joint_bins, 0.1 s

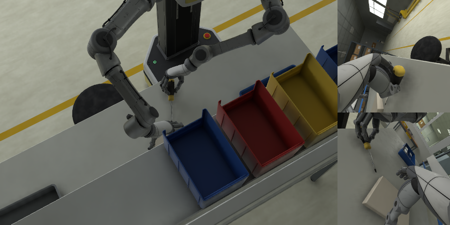R joints 74 84 -88 80 144 -60 -101, 619 -499 77, 24 0 -97, 1 100 0, 104, tips 7 -27 124, 25 130 123, 6 131 123, -11 131 120. L joints 86 5 -101 97 19 -22 33, 410 -352 35, 37 -38 -85, 48 86 -18, 25, tips 15 -30 134, 26 -71 136, 7 -71 135, -11 -65 131. Torso joints 702. Camera 1202 -792 1878, -35 19 -92, 49 87 -1

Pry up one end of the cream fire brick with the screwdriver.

125 127 128 129 128 131 127 255 128 128 128 128 125 130 128 125 130 128 125 130 117 131 133 122 125 144 124 23 128 126 127 128 130 127 128 129 128 128 128 128 128
